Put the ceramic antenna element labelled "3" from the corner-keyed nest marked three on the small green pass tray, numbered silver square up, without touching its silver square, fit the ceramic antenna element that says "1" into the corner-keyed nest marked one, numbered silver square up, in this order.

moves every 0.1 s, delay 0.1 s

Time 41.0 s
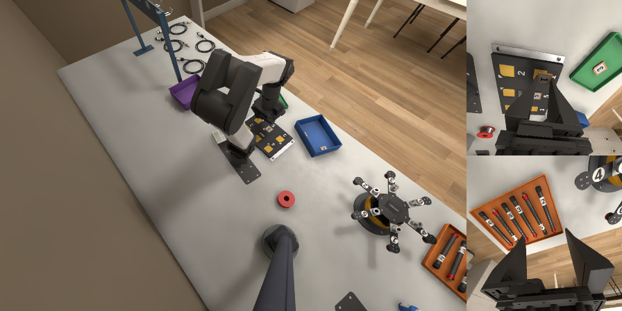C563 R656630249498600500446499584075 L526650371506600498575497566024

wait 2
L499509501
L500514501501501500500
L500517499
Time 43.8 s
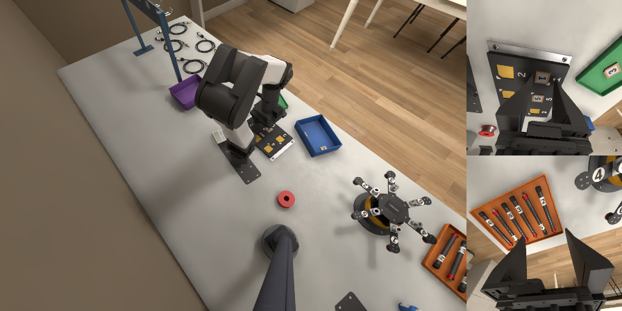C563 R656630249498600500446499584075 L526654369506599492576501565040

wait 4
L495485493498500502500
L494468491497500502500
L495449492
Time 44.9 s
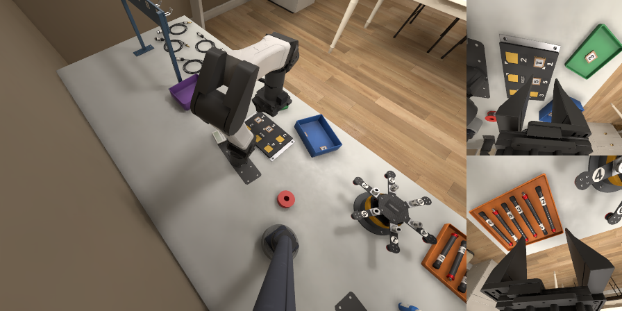C563 R656630249498600500446499584075 L527637370508600495576497565040

hold
L497495497498500501500
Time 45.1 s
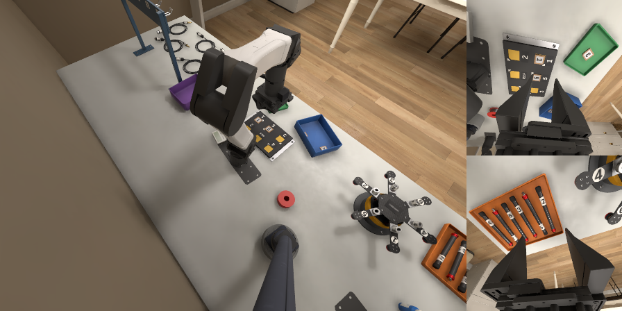C563 R656630249498600500446499584075 L527634369508600494576498565040

hold
hold
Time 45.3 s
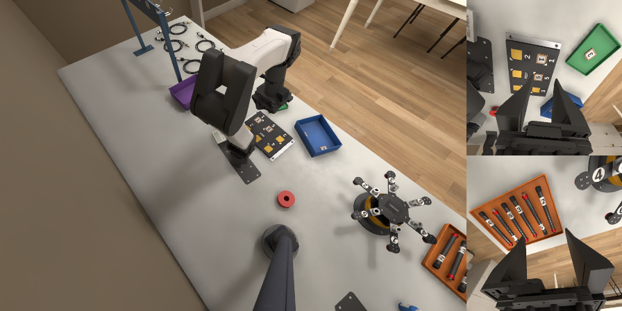C563 R656630249498600500446499584075 L526634369507600493576500565040

hold
hold
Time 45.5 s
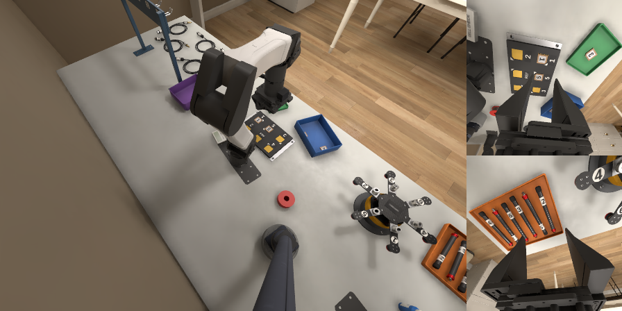C563 R656630249498600500446499584075 L526634368507599493576500565040

hold
hold
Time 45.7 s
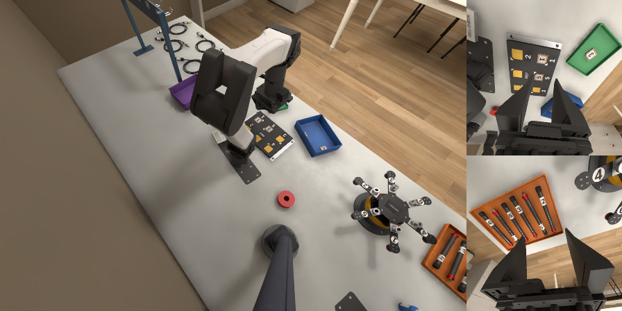C563 R656630249498600500446499584075 L526634368507599493576500565040

hold
hold
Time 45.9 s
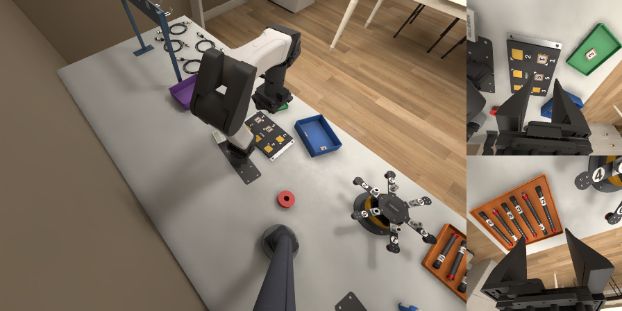C563 R656630249498600500446499584075 L526634368507599493576500565040

hold
hold
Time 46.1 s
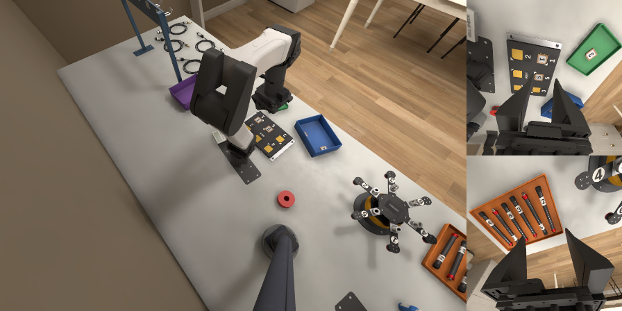C563 R656630249498600500446499584075 L526634368507599493576500565040

done
